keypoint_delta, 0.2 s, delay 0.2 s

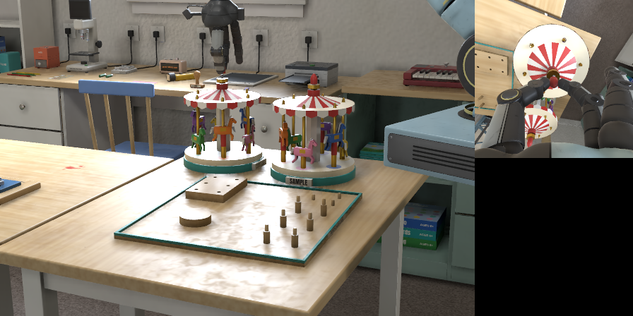R -46 290 2073, 1 100 6, 19 -6 98, 13, tips 0 -19 176, 30 101 174, 0 17 178, -30 96 176. Base. Camera 575, 0 26 97, 100 1 0

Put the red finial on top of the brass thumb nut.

R500510500503499513498500488t500511496i500500500m500482493r500500500 B500500500
